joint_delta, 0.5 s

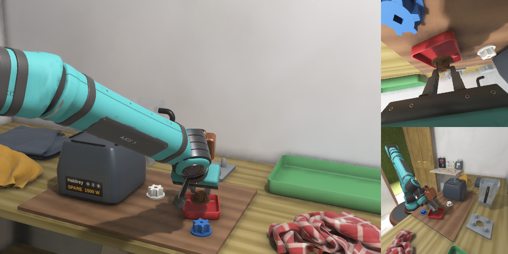R joints 43 -5 123 50 28 -67, 581 -381 75, 70 -17 -69, 24 97 0, 29. Camera -452 -322 539, 96 -3 -28, -2 -100 3

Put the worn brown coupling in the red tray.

R501512520550480444493
